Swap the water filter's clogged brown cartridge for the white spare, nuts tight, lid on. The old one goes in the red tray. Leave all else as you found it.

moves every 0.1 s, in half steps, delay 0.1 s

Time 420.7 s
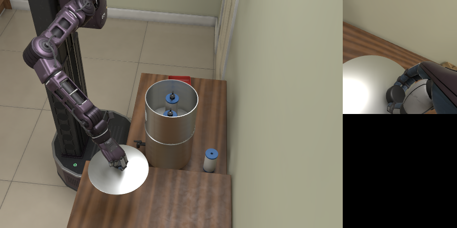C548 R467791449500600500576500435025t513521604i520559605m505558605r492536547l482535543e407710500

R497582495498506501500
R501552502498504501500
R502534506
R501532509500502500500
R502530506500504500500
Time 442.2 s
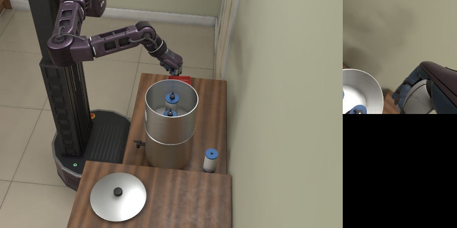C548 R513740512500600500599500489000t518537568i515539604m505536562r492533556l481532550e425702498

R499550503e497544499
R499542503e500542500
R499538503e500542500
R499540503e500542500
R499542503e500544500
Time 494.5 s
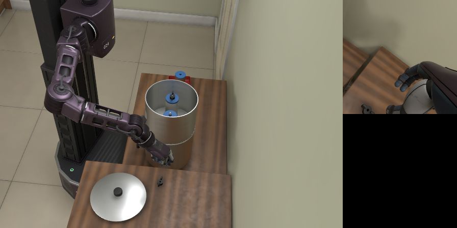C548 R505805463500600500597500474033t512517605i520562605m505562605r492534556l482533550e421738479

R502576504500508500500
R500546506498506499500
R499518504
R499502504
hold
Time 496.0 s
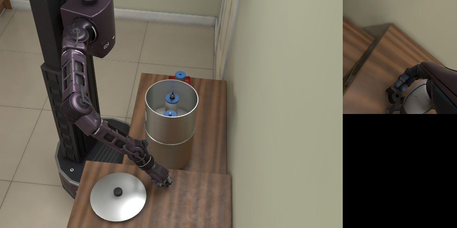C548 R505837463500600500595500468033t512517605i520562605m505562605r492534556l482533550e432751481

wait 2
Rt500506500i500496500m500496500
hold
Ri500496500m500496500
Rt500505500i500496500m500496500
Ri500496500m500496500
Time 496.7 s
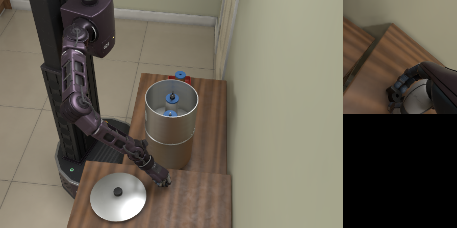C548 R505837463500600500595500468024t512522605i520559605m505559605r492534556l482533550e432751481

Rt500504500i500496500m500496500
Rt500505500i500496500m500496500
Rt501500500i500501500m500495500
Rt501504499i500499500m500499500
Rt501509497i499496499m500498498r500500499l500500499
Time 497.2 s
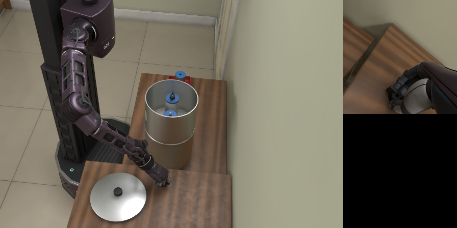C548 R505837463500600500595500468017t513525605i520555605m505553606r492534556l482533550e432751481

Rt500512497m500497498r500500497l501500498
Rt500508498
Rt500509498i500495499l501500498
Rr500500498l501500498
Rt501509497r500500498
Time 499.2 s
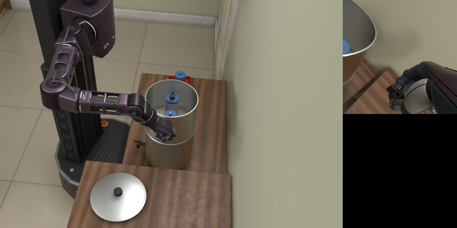C548 R507778475500600499600500504014t513527604i520554605m505554605r492535547l482535543e418732479

R516450604500466500500e521474503
R516466609502468501500e531478503
R518484611502468501500e534486503
R518500611502470501500e541490504
R513522591500476500500e534496503
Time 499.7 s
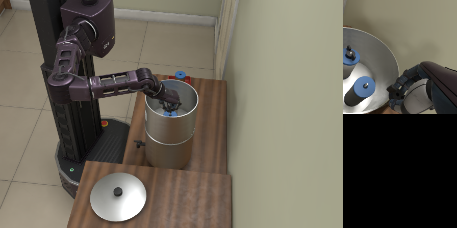C548 R512769502500600500595500533014t513527604i520554605m505554605r492535547l482535543e424727480

R508544558501488498500e524504503
R503546527501496498500
R499526510
R499510504
hold
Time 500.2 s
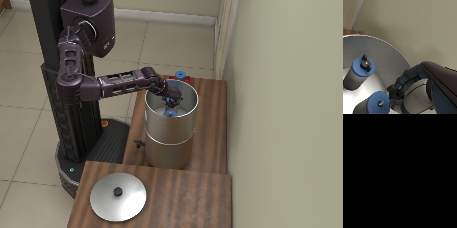C548 R513777512500600500591500540014t513527604i520554605m505554605r492535547l482535543e430727480

hold
hold
R498522499
R496542499
R497546500500508500500
R499534502500518500500
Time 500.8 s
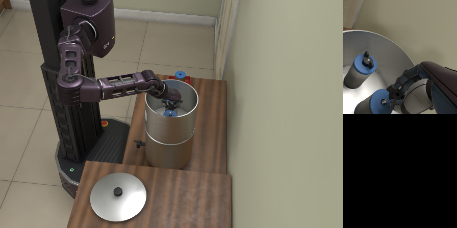C548 R513781512500600500592500540014t513527604i520554605m505554605r492535547l482535543e430729480

R497524503500526500500
R497518503500532500500
R499512502500534500500
R500508503500534500500
R500504503500536500500
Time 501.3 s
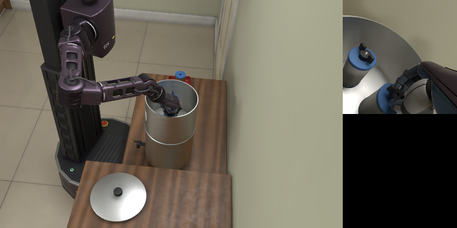C548 R513788512500600500598500518014t513527604i520554605m505554605r492535547l482535543e430731480

R500502503500538500500
R499500502500538500500
R499500502498536499500e511494502
R502498501498530499500
R502498501500522500500
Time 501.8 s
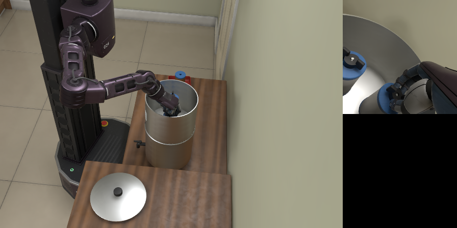C548 R513789512500600500599500486014t512527604i521554605m505554605r492535547l482535543e433731480

R500498500500512500500
hold
hold
Rt501509498i498495499m500496499r500501500
R499498502500500503500t500503499i499498499m500499499
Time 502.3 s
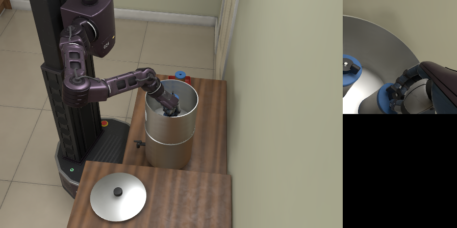C548 R513788512501600500597499476014t512527604i521554605m505554605r492535547l482535543e435731480

R499496502t500499500i500501500m500501500r500499500
Rt500497500i501503500m500503500r500499500
R499496502t500495500i500505500m500505500
R500492503t500489500i500510500m500509500r500500503l500498502
R500480503t500491500i499507500m500507500r500499503l500499502
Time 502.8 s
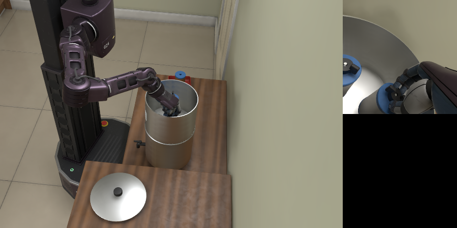C548 R513788512500600500597500476021t512524604i521558605m505557605r492535547l482535543e435730480

R500464503i499503500m500504500r500499506l500498505
R500452503
R502448504l500500502
R503464503r500500502l501500501
R503482503l501500501
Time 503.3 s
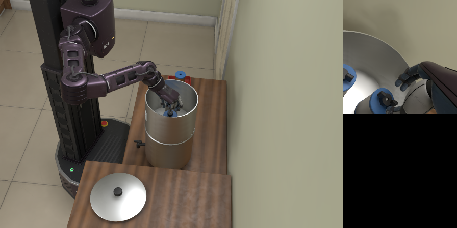C548 R513779512500600500597500476036t512515604i520564605m505564605r492534554l482533548e434727481

hold
Rr500500501l500500502
Rl500500501
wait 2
Rt504502500i500503500m500501500
Rt525514498i501517499m500511502r500500504l500500501
Rt541532488i502535493m500533501r498508529l500499511
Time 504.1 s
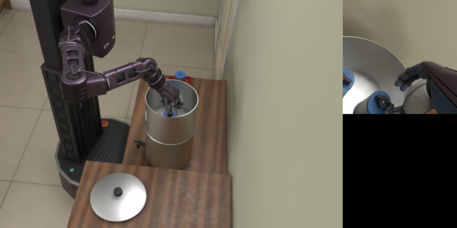C548 R513777512500600500597500476036t513515604i520564605m505564605r492534555l482533550e434726481

Rt540548474i502546482m499549491r494543545l493518534
Rt517554464i502538478m499549480r493580525l485554531
Rt495544468i501520484m499531481r494574501l484565511
Rt488525481i500507493m499515488r500543485l488549490
Rt492509494i499499501m499504497r501511493l496520489
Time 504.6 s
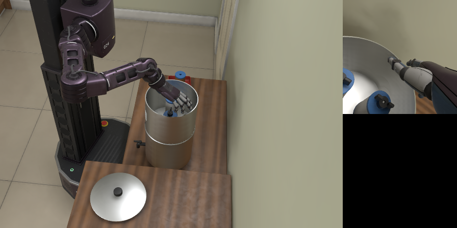C548 R513777512500600500597501476031t558576569i523617585m504623591r485604596l469579587e434726481

Rt497495505i495483515m499486510r501496503
Rt494482511i492456524m499440516r502465513l502483509
Rt485471510i493433518m501416489r505429497l510452508
Rt475463501i497441507m502431465r506429467l515437482
Rt477469494m502469464r504457459l512454466
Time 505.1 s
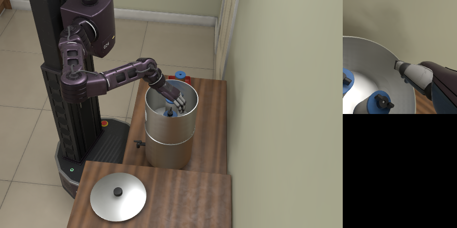C548 R513777512500600500597500476000t543569574i514577607m503568602r488576601l469578586e434726481

Rt484480494i501486497l508482471
Rt493491497m500498494
Rt497497499i500496499m500499495r500500495l501500495
R496502505494500500500t498498499i500498500r500500496
R491510508487500502500
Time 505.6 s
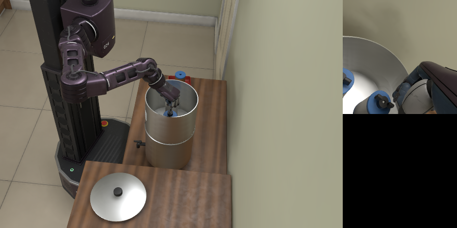C548 R513777512500600500597500476000t520539568i514541605m505536564r492533559l481532553e434726481

R484522512479500506500r500500498
R481530515471500506500
R483534514475500505500
R489536509485500502500e520504504
R499530510
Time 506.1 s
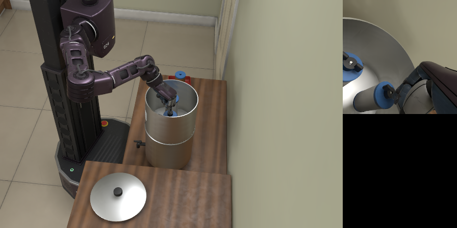C548 R510783514496598482597500476000t518537567i515539604m505536562r492534555l481532551e439727482

R510516519
R521504521e534486513
R531498513e534478516
R534498498e522486511
R531500482e509498505
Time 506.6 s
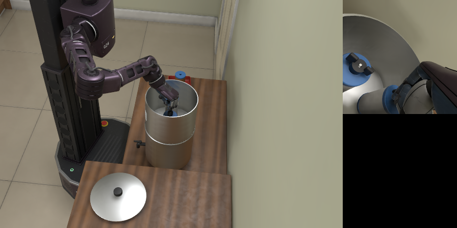C548 R513787517495598480597500476000t518537567i515538604m505536562r492534555l481532551e447725484

R522500472i500502501
R507500464
R490500465
R474500475i499504501
R472500486i499503501
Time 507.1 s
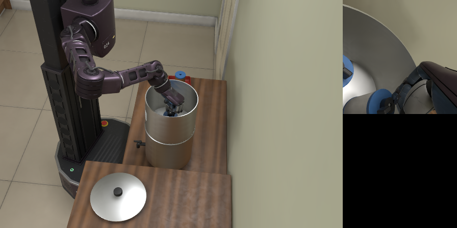C548 R517787510495598480597500476000t518537567i515539604m505536562r492534555l481532551e444725484

R483500496
Ri499501500
hold
Ri500499500
Ri500499500
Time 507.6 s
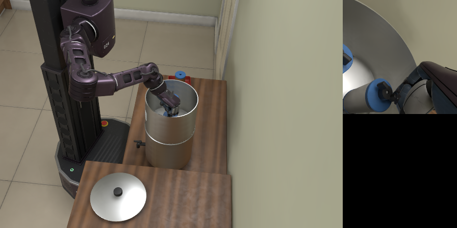C548 R513787508495598480597500476000t518537567i514542605m505536562r492534555l481532551e441726482

R495498503
R478498507i500498499
R463498513i500497499
R467500529
R485500545
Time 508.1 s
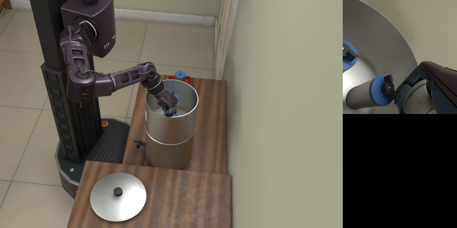C548 R510787509495598480597500476000t518537567i514542605m505536562r492534555l481532551e438726481

R513500549499500502500i500498499e547484517
R535500539i500498499e554482520
R548500515
R547498488i500501500
R532500464i500501500
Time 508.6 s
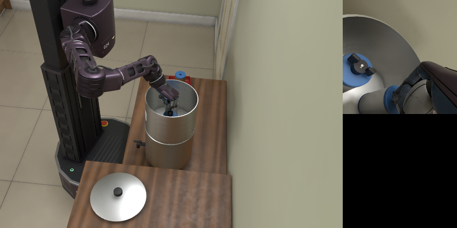C548 R513787517495598480597500476000t518537567i515537603m505536562r492534555l481532551e447724485

R511500454i499502501
R483500456i499503501
R462500467
R451500492i499503501
R453500517i499503501
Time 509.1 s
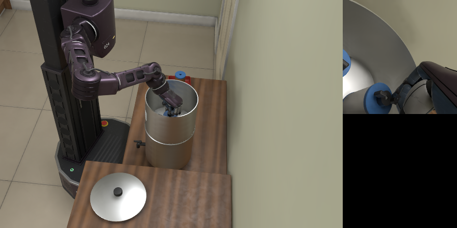C548 R514787508495598480597500476000t518537567i515539604m505536562r492534555l481532551e441726482

R469498539
R491500550e527492508
R518500550e548488515
R537502537i500498499e552490519
R547502509i500499499e538498514
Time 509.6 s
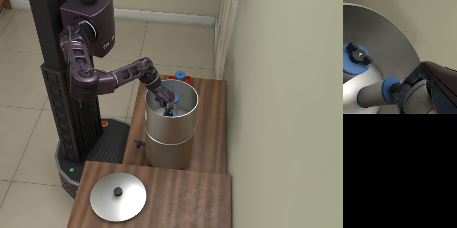C548 R509787515495598480597500475000t518537567i514541605m505536562r492534555l481532551e443725483

R546500484e518498507
R528500461i500501500
R507500453i499503501
R479498458
R458500472i499504502
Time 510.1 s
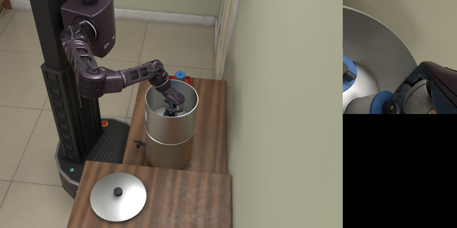C548 R518787511495598480597500476000t518537567i515538603m505536562r492534555l481532551e446725484

R450500499i500501501
R456500523i500499500
R473498543i500498500
R495500551e532492509
R520500547e549490516
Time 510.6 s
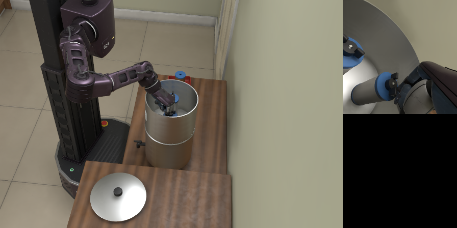C548 R508787511495598480597500475000t518537567i514545606m505536562r492534555l481532551e439727482

R541502533i500496499e552492519
R549500505e534496513
R545500478e513498506
R523500459e484500494
R499498452
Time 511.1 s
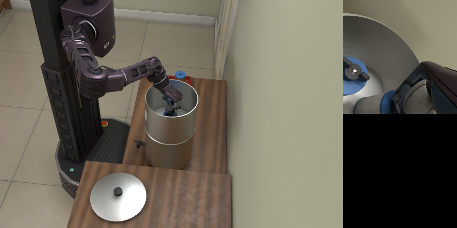C548 R517788515494598480597500476000t518537567i515536603m505536562r492534555l481532551e448725485

R474498459i499503501
R457500476i499503501
R451500505
R458500527
R479500545
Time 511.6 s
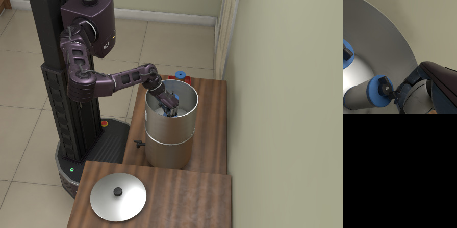C548 R511788508495598480597500476000t518537567i514543605m505536562r492534555l481532551e439726482

R502500549
R520500541
R530500523i500498499
R529500509i500499500
R521500500e513492506
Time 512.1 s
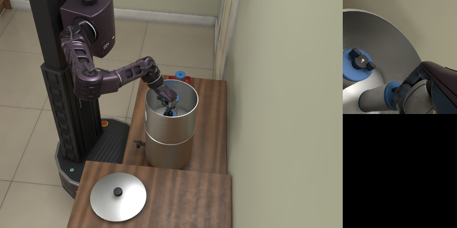C548 R511788516495598480597500475000t518537567i515538604m505536562r492534555l481532551e445726484

R515500498i500501501
R514500496i499503501
R514500493i499504502
R512500492i499507502
R509500492i498508503
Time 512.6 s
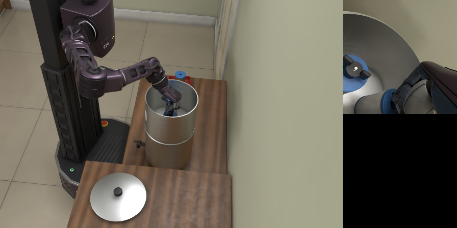C548 R515788516495598480597500476000t518536568i515535603m505536562r492534555l481532551e448725485

Ri498508503
Ri498511504
hold
Ri497513505
R505500494i497514506
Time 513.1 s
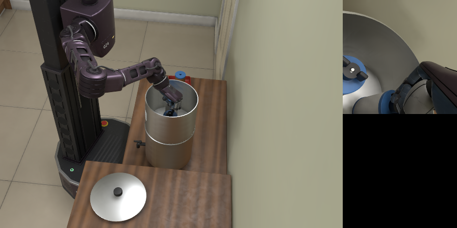C548 R516788515495598480597500476000t518537567i516532600m505536562r492534555l481532551e448725485

R506500490i497515506
R508500488i497515505
R508500488
hold
Ri497517505
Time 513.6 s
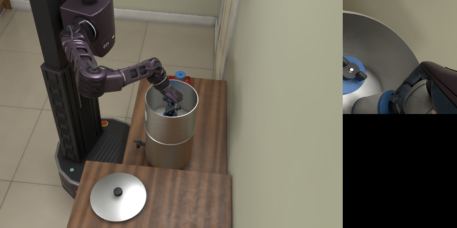C548 R516788515495598480597500476000t518537567i516533602m505536562r492534555l481532551e448725485

Ri497518505
R505500491
R503500497i496522505
R499496502i496522505
R497484503i496522505
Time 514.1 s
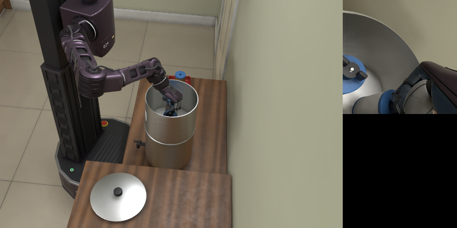C548 R516788515495598480597500476000t518537568i515535603m505536562r492534555l481532551e448725485

R499468502
R500448494i497518503
R496444489
R494460492i500497499
R494480498i501491498
